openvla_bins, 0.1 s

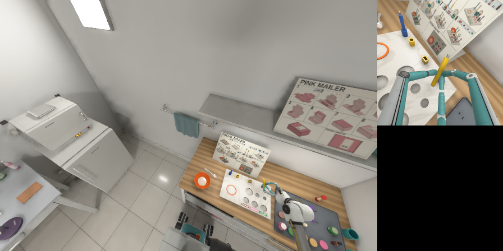R 603 474 992, -11 -3 99, 99 0 11, 7, tips 0 -15 198, 7 6 197, -2 6 198. Base. Camera 1163, -1 -67 -74

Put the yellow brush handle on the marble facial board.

111 121 134 149 130 130 16 128 128 128 128 128 128 128 128 128 128 128 128
